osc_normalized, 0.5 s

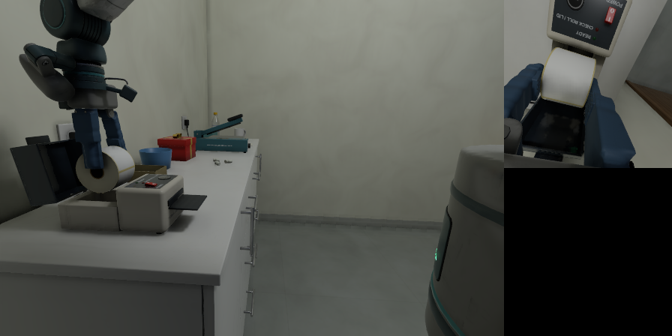R 662 367 135, -1 0 -100, -71 70 1, 66. Camera 115 449 240, 73 -65 -23, -66 -75 2

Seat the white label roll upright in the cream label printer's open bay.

[-0.001, -0.002, -0.332, -0.004, -0.004, -0.014, -0.24]
